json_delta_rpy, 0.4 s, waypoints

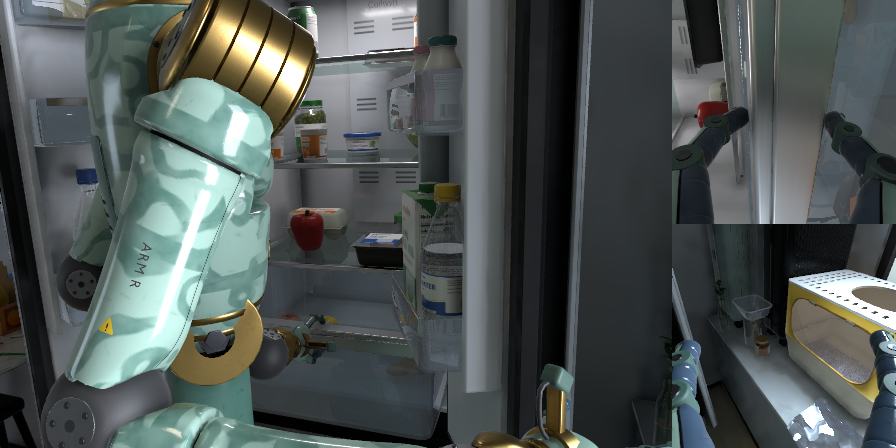R 261 -319 287, 99 15 -7, 16 -98 12, 83, tips 0 -50 96, 0 49 97. L 219 207 173, 73 64 -24, -18 -16 -97, 38, tips 0 26 99, 0 -23 99. Camera -85 -578 535, 39 90 -20, 91 -41 -4

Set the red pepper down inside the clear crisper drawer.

{"right": {"position": {"x": 0.4, "y": 0.4, "z": 0.0}}, "left": {"position": {"x": 0.5, "y": -0.2, "z": -1.7}, "rotation": {"roll": -0.3, "pitch": 0.8, "yaw": 0.1}, "grip": 1.00, "thumb": {"thumb_x": 0.0, "thumb_y": 46.8, "thumb_z": -19.6}, "index": {"index_x": 0.0, "index_y": -49.9, "index_z": -18.9}}}
